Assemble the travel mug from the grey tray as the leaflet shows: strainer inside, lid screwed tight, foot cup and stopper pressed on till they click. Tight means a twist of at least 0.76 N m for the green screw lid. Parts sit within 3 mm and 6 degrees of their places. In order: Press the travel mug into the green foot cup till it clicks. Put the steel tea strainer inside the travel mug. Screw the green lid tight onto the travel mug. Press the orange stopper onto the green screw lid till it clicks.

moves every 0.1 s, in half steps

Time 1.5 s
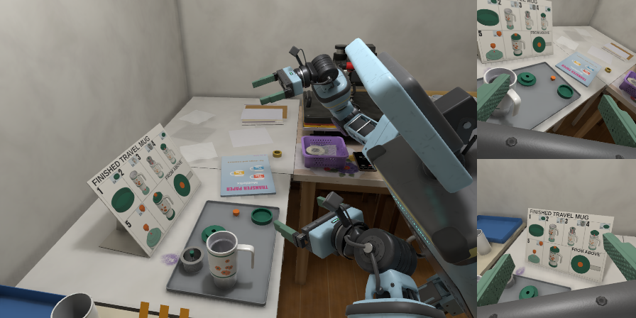C530 R510584489404526488484488598110e600628530 L529617385453529583585491551110e554637271

hold
R500496500 L500496500
R502486500e502486500 L500484500e503476495
R502472500e502474500 L500470500e507456491
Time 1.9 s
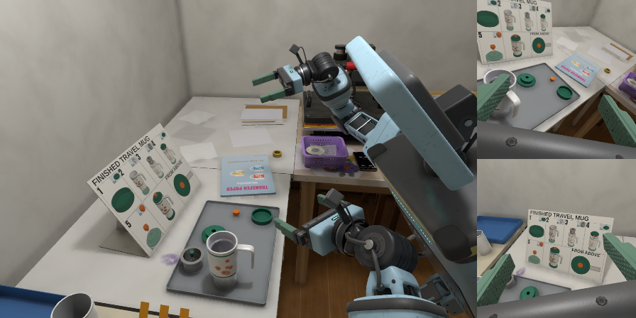C530 R510581489404526488484488598110e600626530 L529614385453529583585491551110e554635270

R502460500500500502500e504460499 L502460500500500502500e509444491
R502450500e509446503 L502452500e507440493
R502444500e512436502 L500444500e505436495
R502446502e510440502 L500448500e508438497
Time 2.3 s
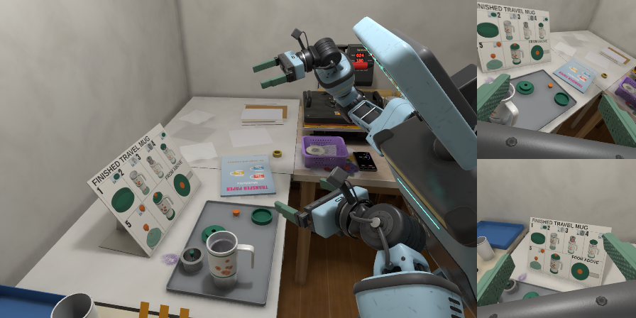C530 R511571489404525488485488598110e602614531 L529605385453529583585492551110e555621269

R500454502e506450501 L502454500e510446496
R500456500e508452501 L500456500e510446496
R502454500e510450500 L500456500e512446496
R502456500e508452501 L502456500500500502500e514446496
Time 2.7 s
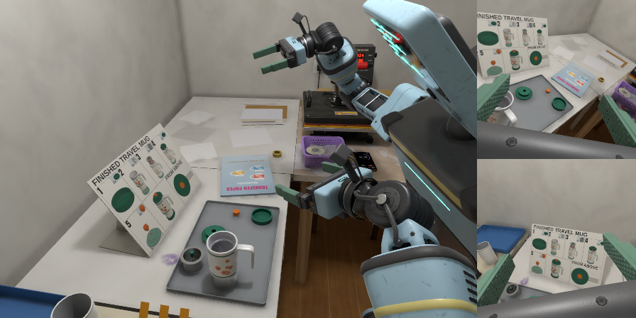C530 R511559489404525488485488598110e604603531 L529593385453529583585492551110e557609268

R502456500500500502500e510452500 L502456500e514446496
R500458500e512454500 L500460500e514450496
R500460500e512452500 L500460500e516450498
R500460500e514448500 L500460498e520446497
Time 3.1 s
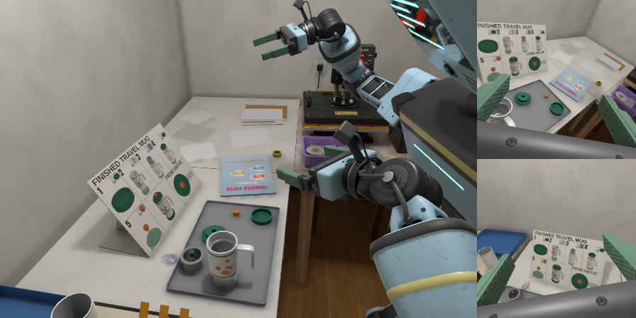C530 R511550489404524488485487598110e607592531 L529584385453528583586492551110e560598267

R498464500500500498500e516446501 L498464498e521444495
R496474501e514454500 L498474500500500498500e522452497
R494488499500500498500e508472499 L496488501e522464497
R494504499e502490498 L496502501500500498500
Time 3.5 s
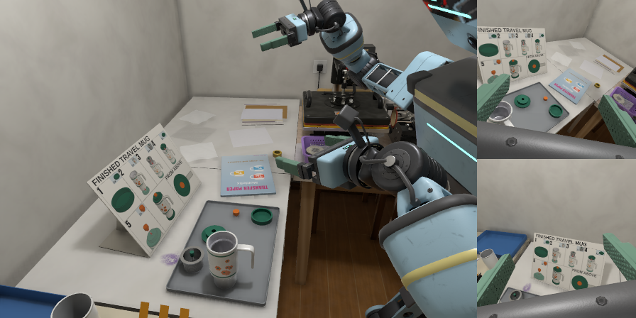C530 R511545489404525488485488598110e609582531 L529579385453529583585492551110e565587266

R496508501500500498500e502498500
Re500498500
hold
L502496500500500500500
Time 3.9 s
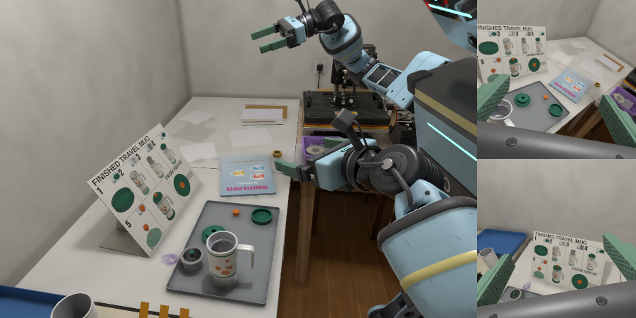C530 R510546489404526488484488598110e610582531 L529580385453529583585491551110e565587266

hold
B503495501
B507488502
R497502505 B512481504
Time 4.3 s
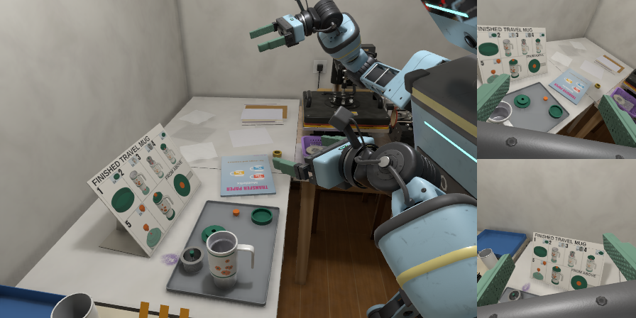C530 R509546490404526488484488598110e608582533 L528580386453529583585491552110e564587268

B516475505
B519471506
B521469507
B521468507
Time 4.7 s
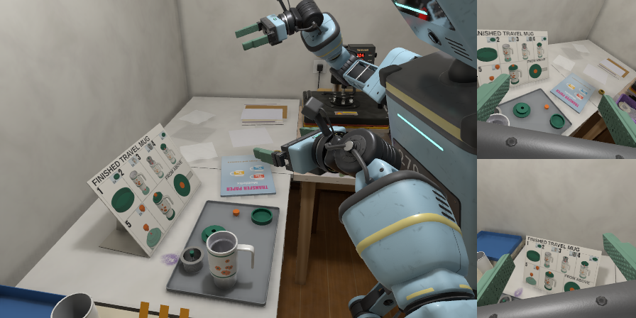C530 R497546502404526486482488598110e597582544 L518580398451529582584491553110e558587279

B520469507
B517473506
B514479504
B509485503
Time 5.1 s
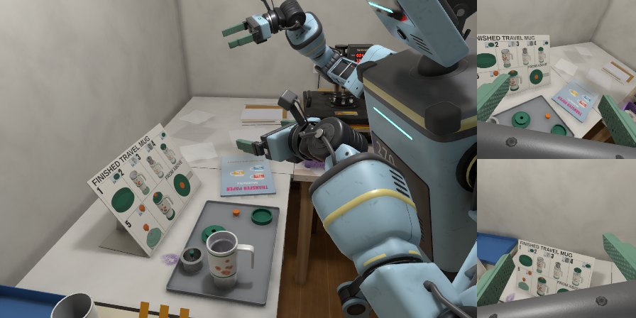C530 R487547511405526484481488597110e586582556 L509580408450530581583491555110e552587289

B504493502
hold
hold
hold
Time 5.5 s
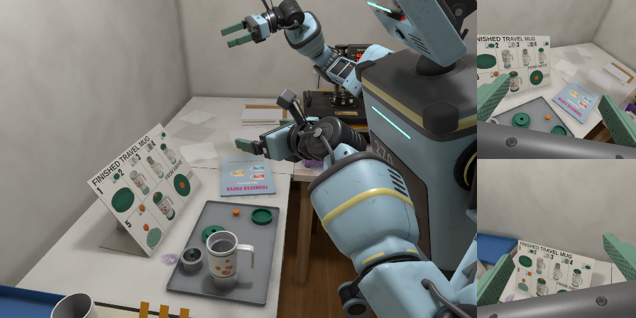C530 R487546511405526484480488597110e584582557 L510580408450529581583491555110e551587291

hold
hold
hold
hold
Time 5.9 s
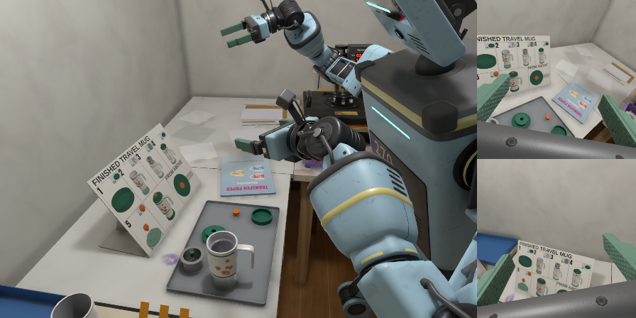C530 R486546511405526484480488597110e584582557 L509580408450529581583491555110e551587291

hold
hold
L500504504500500500488
L507518525500502500500
L512536549500506502500
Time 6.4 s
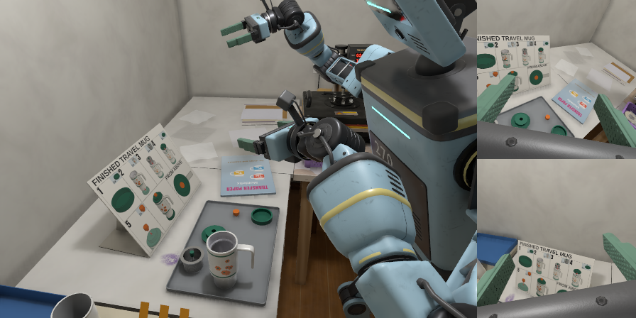C530 R486546511405526484480488597110e584582557 L510581410450529582583491554098e550588292

L514554567500510504500
L514568569502510504500
L508582555502510502500
L500594532502512502500
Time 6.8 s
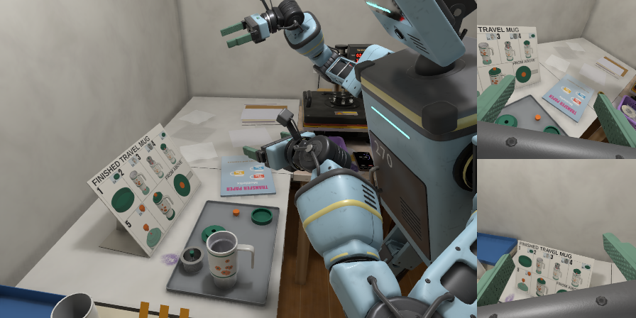C530 R486546511405526484480488597110e584582557 L513596424456527585587492548098e545601302

L488598503502512504500
L480596480500512504500
L474590463500512504500
L470584451502512504500
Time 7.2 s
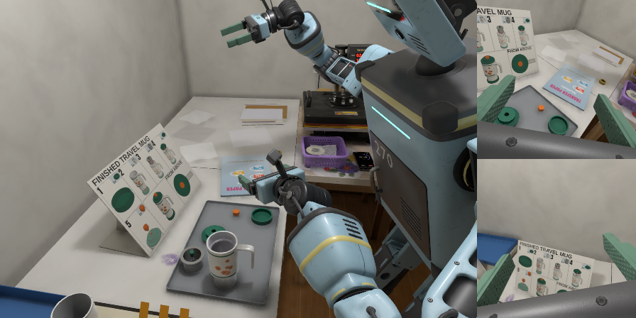C530 R486546511405526484480488597110e584582557 L509617421463525590592494539098e550606298

L467580441502512504500
L466572435502510504500
L466568431502510504500e491434489
L468568431500512502500e488452499
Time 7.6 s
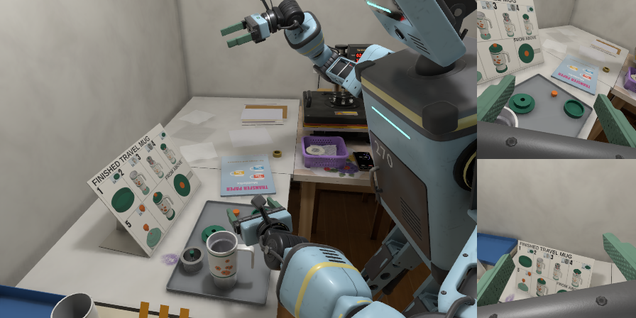C530 R486546511405526484480488597110e584582557 L502634408470522593595496531098e551593292

L468570431500514502500e487474508
L466572433502512504500e485494514
L466572435502512504500e484510520
L465572440500512504500
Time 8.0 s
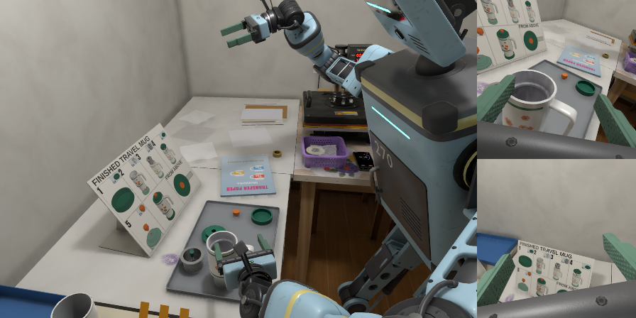C530 R486546511405526484480488597110e584582557 L494650393479521595598498522098e548591295

L462576448500512504500
L461578462500510502500
L470558497
L479532527
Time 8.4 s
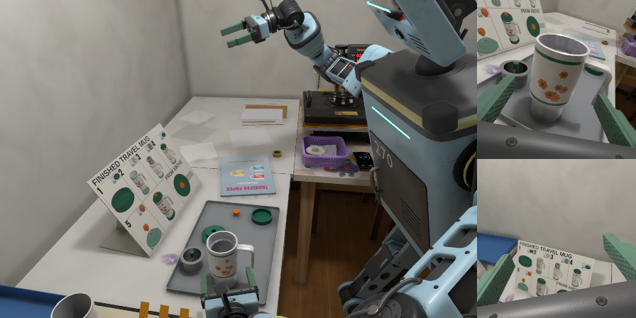C530 R486546511405526484480488597110e584582557 L486665386486520597599500515098e544601304

L489514525
hold
L498500500
hold
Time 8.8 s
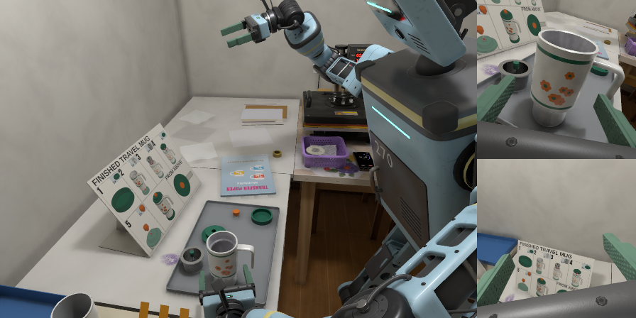C530 R486546511405526484480488597110e584582557 L485667389485520597599500515098e542603307

hold
hold
L499506526e490504517
L498512551e484512532
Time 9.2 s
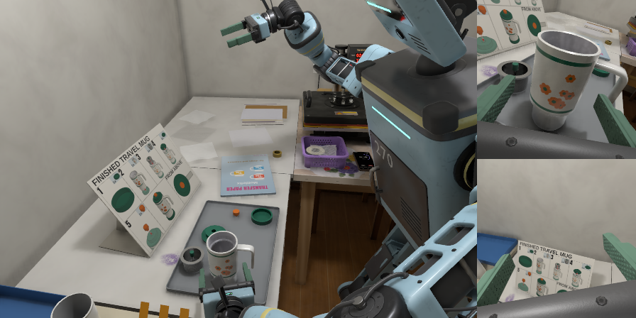C530 R487546511405526484480488597110e584582557 L485667393485520597599500515098e542603308

L495516565e482518540
L491514561500500500500e485520542
L494510549e488516536
L494506535500500500460e491510525
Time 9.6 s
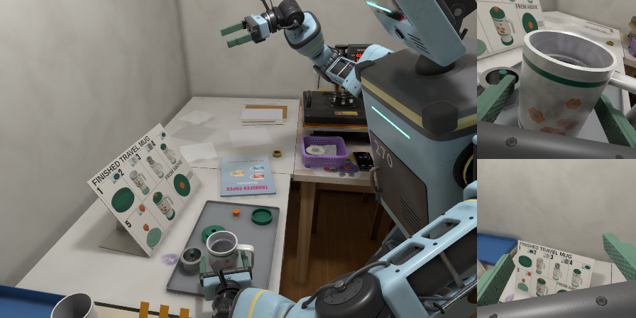C530 R486546511405526484480488597110e584582557 L484670405485520597599500515098e538607317

L496504519500500500460e496506515
L499502508500500500460
L498498500500500500460
L500498500500500500490
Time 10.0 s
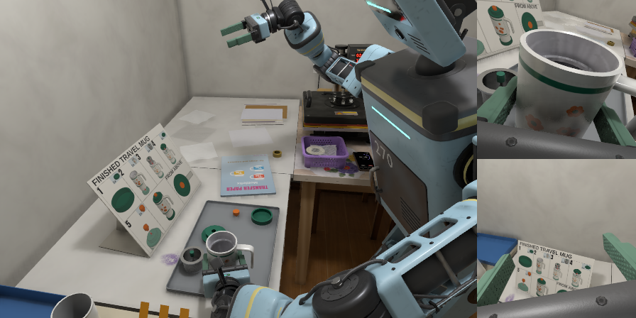C530 R486546511405526484480488597110e584582557 L483671406486520597599500515082e538608319

L500490500500500500490
L500480500500500500490
L500468500
L500464500
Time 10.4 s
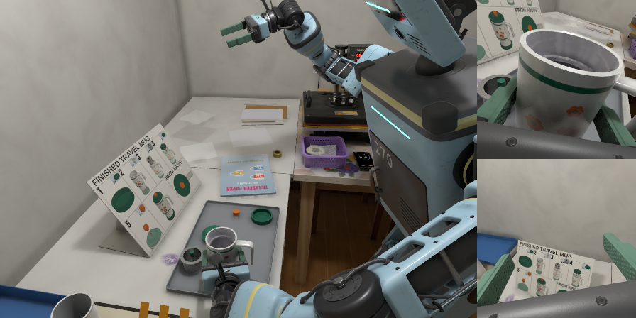C530 R486546511405526484480488597110e584582557 L483666406485520597599500515082e538605317

L500468500
L500476500
hold
hold
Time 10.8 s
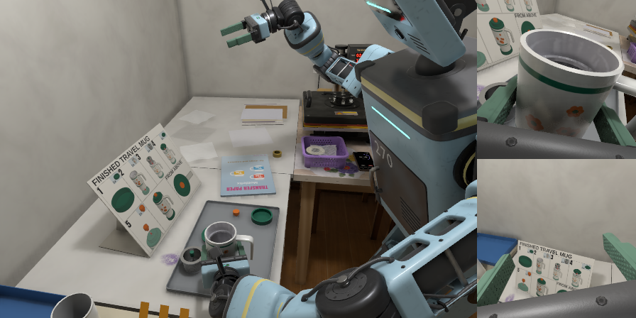C530 R486546511405526484480488597110e584582557 L483662406486520597599500515082e538602315

hold
R490530485502494498460 L508494517
R478560470505488493460 L518492536
R469582459507484491460 L524492556502502500500e492500517
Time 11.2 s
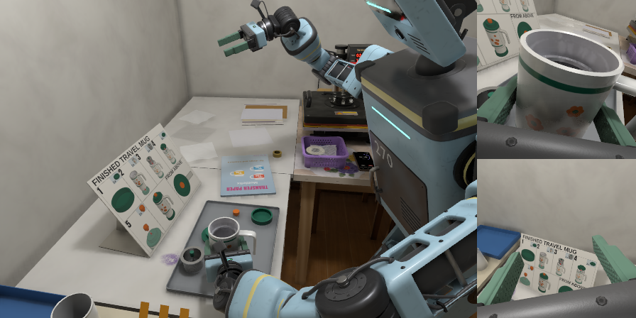C530 R483555507407529479474486596079e583585557 L486662412486520597599500515082e538602315

R469590453509480489460 L530490565502504500500
R466598450511476487460 L532490573500506500500
R466598450511476487470 L532492573
R466598450511476487500 L535494575500504500500
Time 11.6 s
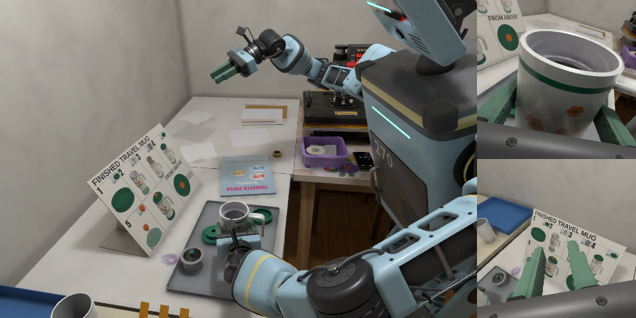C530 R476574497414539468459483589028e578591555 L492660425489520597599500512082e536604321

R468596451511476487500 L534496573502504500500
R470596449511476487500 L533496575502504500500e490514539
R470596449511476487500 L535500575500504500500
R470596447511476487500 L535500575500506500500
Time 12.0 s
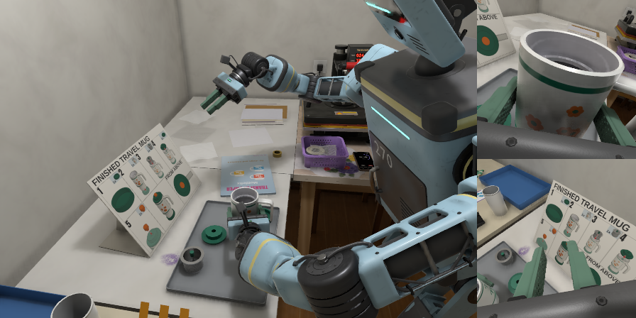C530 R468598485427551455439481577027e568602549 L501660444492520598600500508082e534608329

R470594447511476487500 L534502573
R472594447511476487500 L534506573500504500500
R474592447509476487500 L534508571500504500500
R474594445509476487500 L532508569500504500500
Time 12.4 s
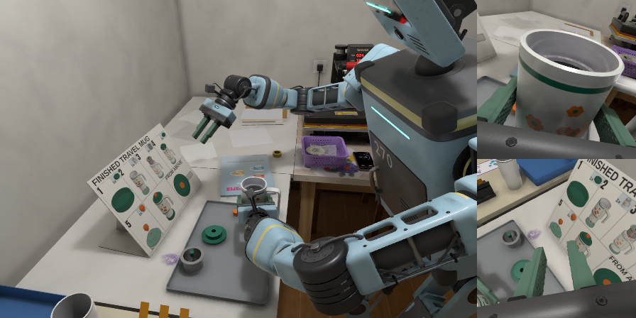C530 R463616474440561448426483565027e558611539 L507661458495520598600500505082e534613340

R473594443511476487500 L530508565500504500500
R477592440511476489500 L522508552e503510546
R479590440511478489500 L518504536
R481588436511478487500 L510502519
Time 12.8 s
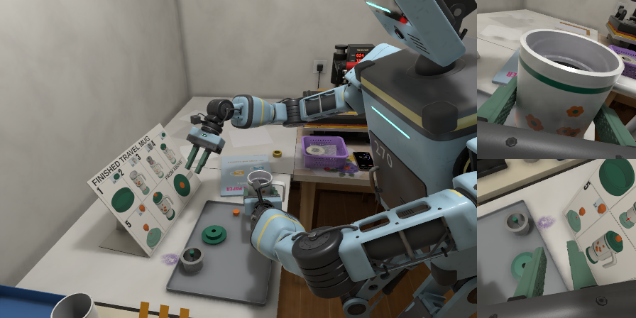C530 R457639459459571443413487547027e548618527 L513663470497520598600500503082e535616350

R486582429511476487500 L502500504
R493576420511476487500 L500498498502502500500
R500568413511478489500
R512556408511478489500 L500498500500500500500
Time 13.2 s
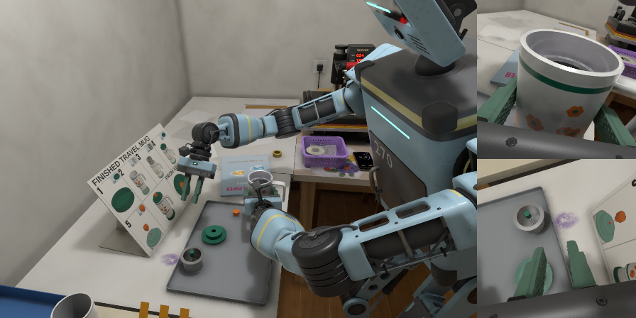C530 R456656441476579443405493529027e538620511 L513663470497519598600500503082e535616351

R519548403511476487500
R519550405511478489500
R516558414509482491500
R509558435505488493500
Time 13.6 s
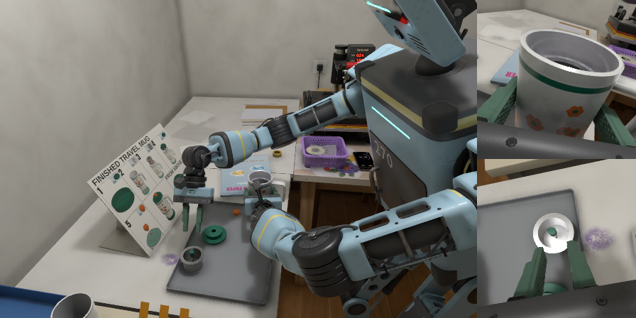C530 R459666423491584446401499515027e531621493 L513663470497520598600500503082e535616351

R501550456
R498528478
hold
hold
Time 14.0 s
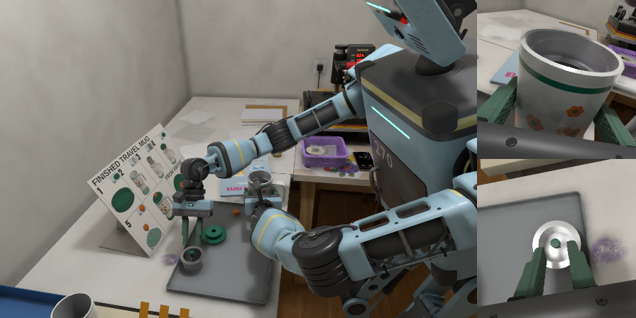C530 R459673417493584447401500513027e530621486 L513663470497520598600500503082e535616351

R500500500500500500500
R500500500
hold
L504504502
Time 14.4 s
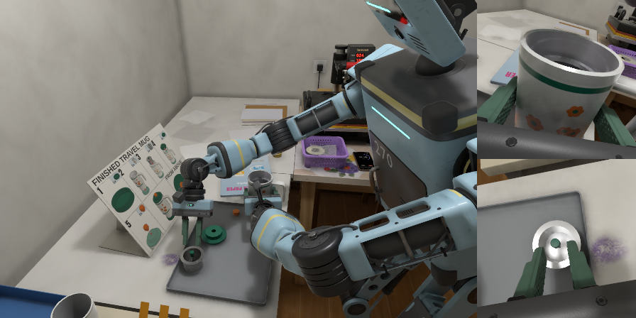C530 R459673417493584447401500513027e530621486 L513663470497520598600500503082e535616351

L508512503
L506518503
L502518502
L500520500
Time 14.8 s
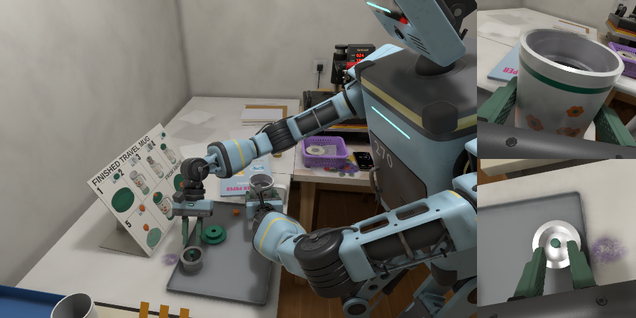C530 R459673417493584447401500513027e530621486 L514667471497519598600500503082e536619352

L500520498
L500520498
L500522498
L500530498
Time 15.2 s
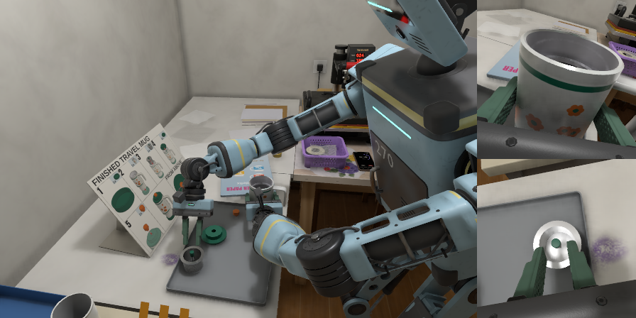C530 R460673417493584447401500513027e530621486 L514669471498518598600500502083e537620354

L500536498
L500536498
hold
hold
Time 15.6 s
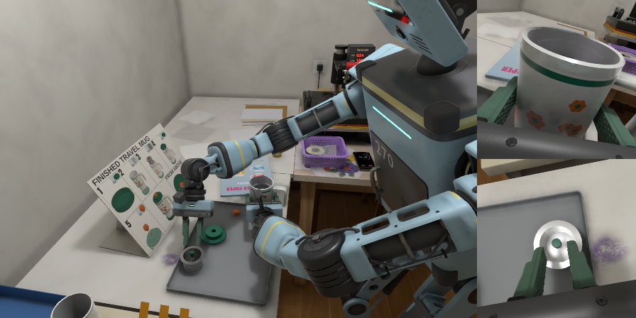C530 R460673417493584447401500513027e530621485 L514670471498516599600500502083e538621355

hold
R497512490 L500520496496498500500
R498528480 L498510496500498500500
R498530480 L498500498
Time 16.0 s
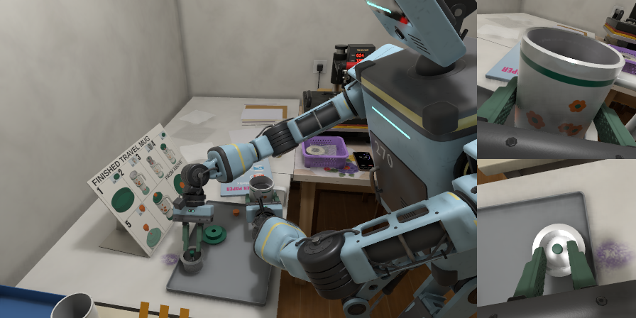C530 R460676415493584447401500513027e530622483 L514669471498515599600500502082e538622354

R496520486500500500473 L500492498
R497510492 L500486498
R500504496 L500484500
L500490500
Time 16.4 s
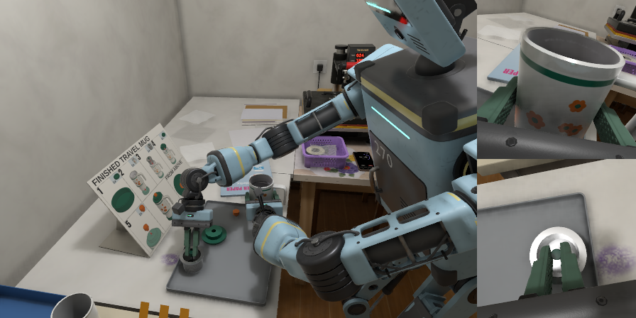C530 R459679413493584447401500513012e529622480 L514668471497516599600500503082e538621352

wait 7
R502504500
hold
hold
R506470501 L495496476
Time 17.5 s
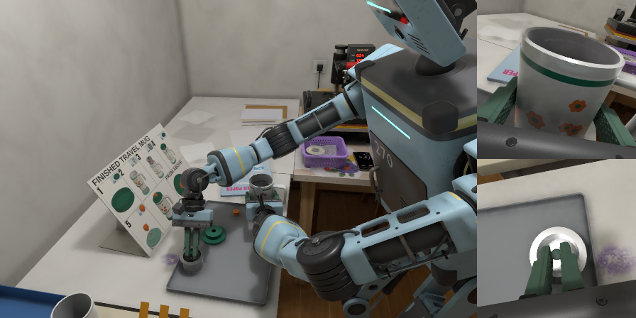C530 R459679413493584446401500513011e529622480 L514667471497516599600500503082e538621352

R511436505 L491492453e491484459
R515406508500504500500 L487490437e490478449
R526398513500506500500 L489494435
R535400522500506500500e504490554 L486496433
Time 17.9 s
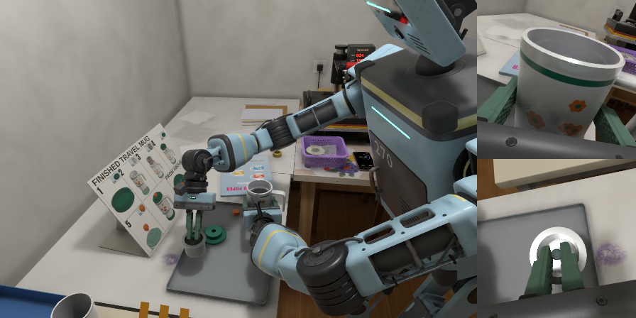C530 R463661415491584447401500515012e529619490 L511666459497516599600500503082e536618342

R543404527500504500500 L486498433
R558420536500504500500 L486500431
R573434544500506498500 L487502435
R586454551500506498500 L490512449
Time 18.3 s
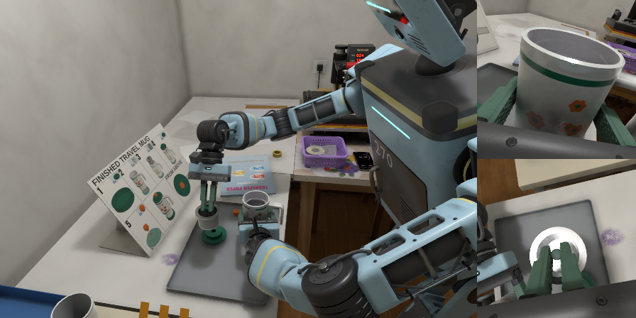C530 R475643422489584447402499520012e533618504 L508666444497516599600500503082e537615331

R591466554500504498500 L494520468
R593478556500504498500 L498518486e500504502
R591484554500504500500 L498510496
R575496544500504500500 L500504500
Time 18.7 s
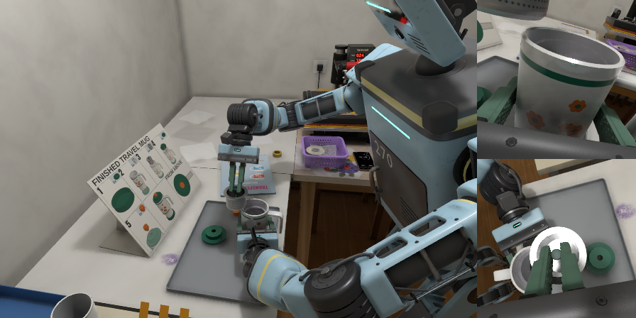C530 R495637434486584448403499524012e543618521 L507670440497516599600500503082e537615330

R554504532
R528506517
R509502505500500498500
hold
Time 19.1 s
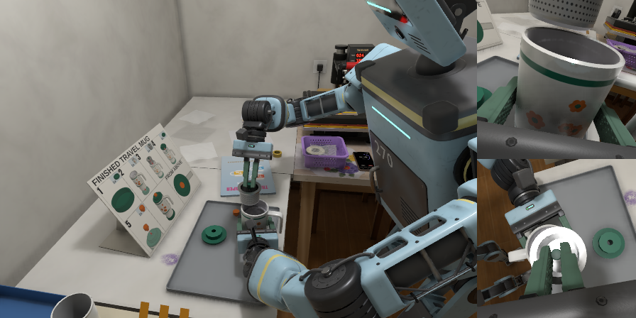C530 R502638438486584448403500525012e549618527 L507670440497516599600500503082e537615330

hold
L500504500
hold
R498498500
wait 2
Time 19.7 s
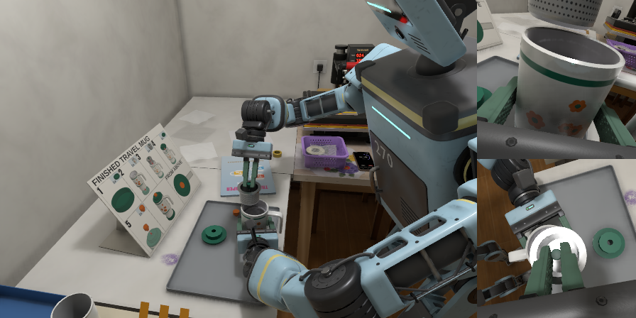C530 R502637438487584448403500525012e549618527 L507670440497516599600500503082e537615330

hold
R507502491
R514502480
R517502476498500500500
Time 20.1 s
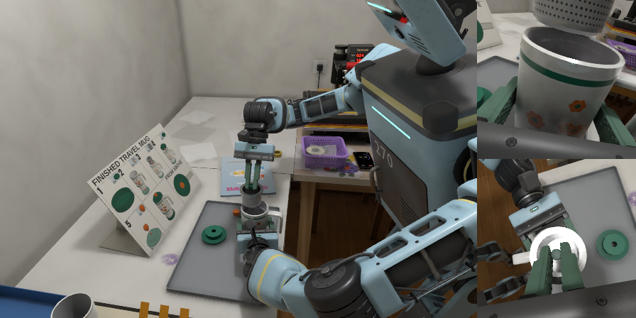C530 R504638435487584448403500525012e548619526 L507670440497516599600500503082e537615330

R516504478
R511516487
R504528496
R500542500
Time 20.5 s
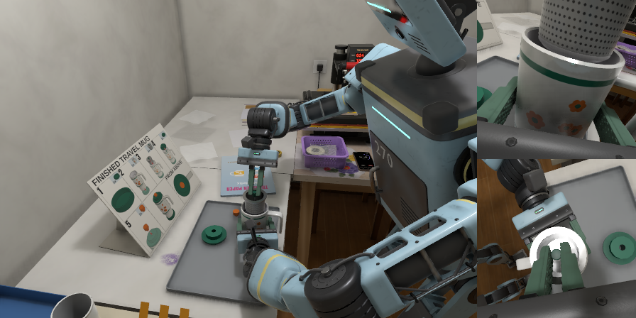C530 R506641433487584447403500525012e549621525 L507670440497516599600500503082e537615330

R498550502
R498554502
R500554500
R500546500
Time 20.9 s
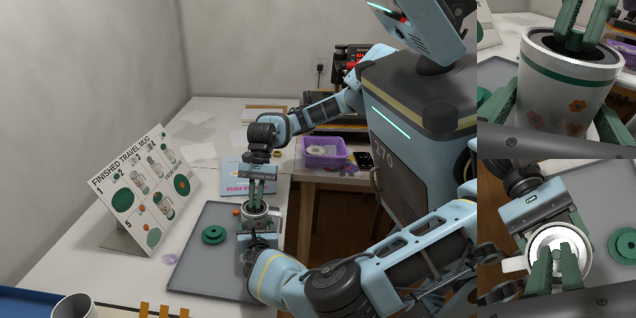C530 R506654433487584447403500525012e553625525 L507670440497516599600500503082e537615330

R498532500
R500520500
R500510500
hold
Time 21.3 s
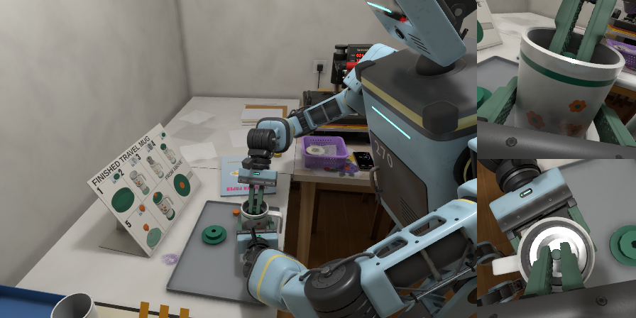C530 R506658433487584447403500525012e554627525 L507670440497516599600500503082e537615330

hold
R500500500
hold
R500500500500500500510
R500498500500500500508
R500492500
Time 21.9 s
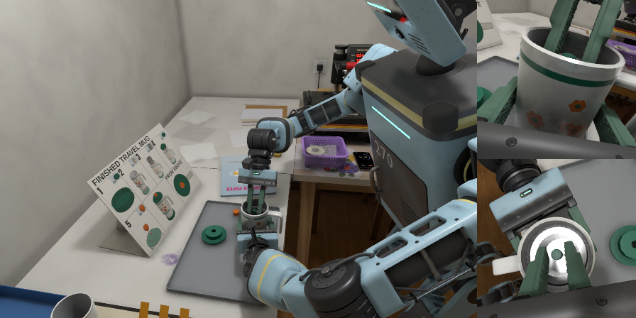C530 R506658433487584447403500525021e554627525 L507670440497516599600500503082e537615330

R496468504
R493448511502496502540
R482460522508484503540
R472488535517472504540
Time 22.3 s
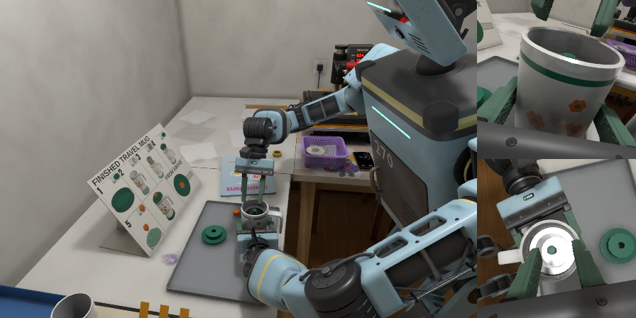C530 R503650437489586450401497517045e551623526 L507670440497516599600500503082e537615330

R468512540519466504536
R470524538517466506500
R470532534517468506500
R466542536521468506500
